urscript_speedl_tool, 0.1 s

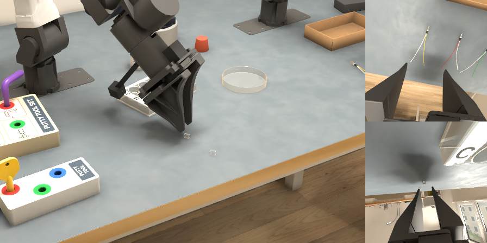R 9 558 874, 65 68 -33, 46 0 89, 24. L 417 474 1101, -2 100 2, 84 1 54, 75. Camera 1386, 1 54 84, 100 -2 0

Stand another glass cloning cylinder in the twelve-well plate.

speedl(in_tool([0.002, 0.002, 0.019, -0.06, -0.01, -0.05]), a=5) # right
rq_move(175) # right
speedl(in_tool([0.000, 0.000, 0.000, 0.00, 0.00, 0.00]), a=5) # left
rq_move(0) # left
